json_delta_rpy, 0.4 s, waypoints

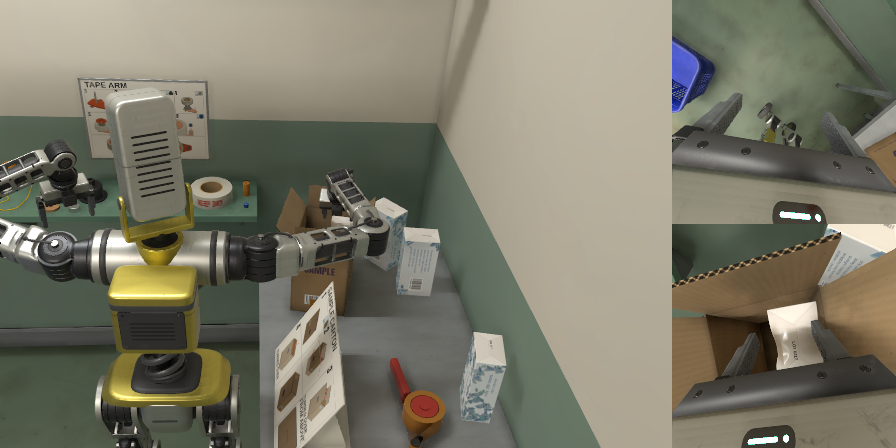R 549 -453 257, 46 -9 -88, -18 -98 1, 73. L 333 291 385, 18 11 -98, 50 -86 0, 110. Base. Camera -1164 -247 1400, 82 -10 -56, -7 -100 7

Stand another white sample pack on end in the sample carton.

{"right": {"position": {"x": -37.0, "y": -14.5, "z": 82.8}, "rotation": {"roll": -0.6, "pitch": 1.2, "yaw": 0.0}, "grip": 0.91}, "left": {"position": {"x": 0.0, "y": 0.1, "z": 0.1}}, "base": {"forward": -0.1, "left": 0.0, "turn_left": 0.0}}
